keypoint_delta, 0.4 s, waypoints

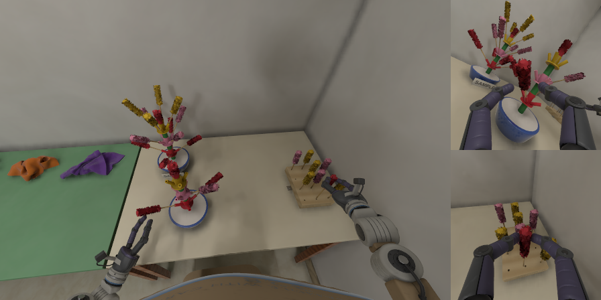R 405 559 340, 13 44 89, 99 0 -15, 15, tips 0 -17 145, 0 15 145. L -275 610 206, 36 -26 90, 67 -60 -44, 41, tips 0 29 146, 0 -28 146. Base. Head -6 49. Camera 764, 0 75 66, 100 0 0

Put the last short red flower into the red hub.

R428499450441459506412454525t500506498i500491496 L499500500504498497498503501t500501500i500499500 B500500500 E500500
